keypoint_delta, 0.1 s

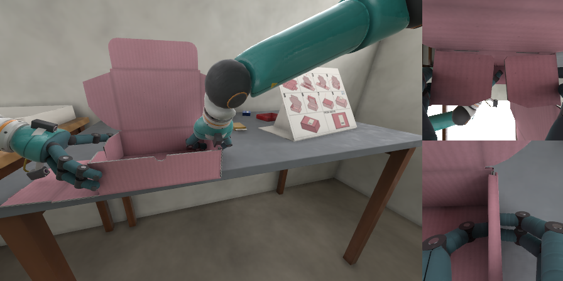R -13 178 407, -16 74 65, 97 -1 25, 5, tips 0 -9 126, 12 13 129, -12 13 130. L -222 155 305, 88 40 27, -27 -5 96, 126, tips 0 96 130, 12 -86 138, -12 -87 137. Base. Camera 202, 0 36 93, 100 0 0

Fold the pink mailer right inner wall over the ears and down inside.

R498499499503500501493500499t500511492i500485493m500487493 L502500501501502498499500497t500497502i500500500m500504502
